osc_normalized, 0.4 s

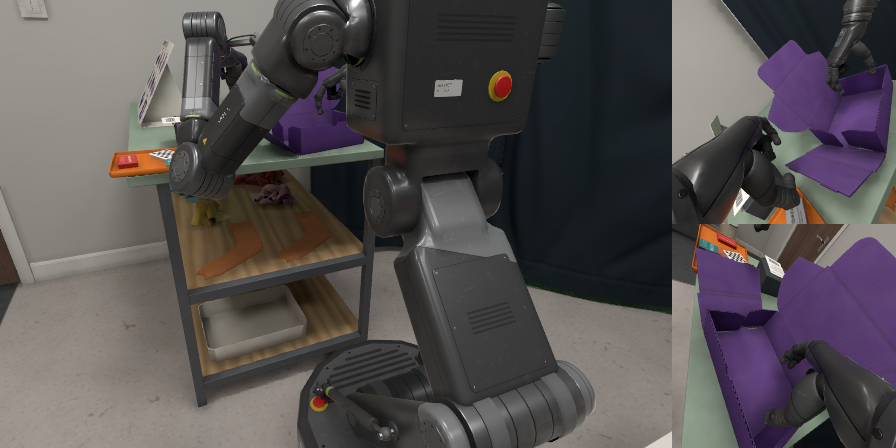R 532 -24 918, 2 1 -100, 61 79 2, 74, tips 15 2 125, 24 91 126, 6 90 125, -10 39 65, -21 39 59. L 469 261 987, 31 -16 -94, -84 43 -34, 29, tips 16 -16 107, 16 -77 108, 6 -44 74, -10 -40 66, -21 -39 60. Base. Camera -611 444 1148, 83 -35 -44, -38 -93 2

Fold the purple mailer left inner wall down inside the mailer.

[0.056, 0.026, -0.306, -0.016, 0.020, 0.663, -0.60, 0.000, 0.000, 0.000, 0.000, 0.000, 0.000, 0.000, 0.000, 0.000, 0.000, 0.000, 0.000, 0.000, 0.000, 0.000, 0.000, 0.000, 0.000, 0.000, 0.000, 0.000, 0.41, 0.000, 0.000, 0.000, 0.000, 0.000, 0.000, 0.000, 0.000, 0.000, 0.000, 0.000, 0.000, 0.000, 0.000, 0.000, 0.000, 0.000, 0.000]
